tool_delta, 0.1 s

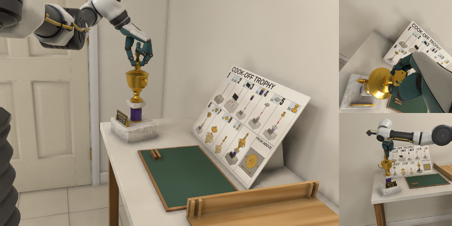R -95 227 1129, 0 100 -1, 97 0 25, 15, tips 14 31 124, 23 65 125, 6 56 122, -10 43 55, -22 42 50. Base. Camera 498, 2 34 94, 100 -6 0

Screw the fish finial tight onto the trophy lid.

R503500499501501500501t499499500i500502500m499503501r500500500l501500500 B500500500
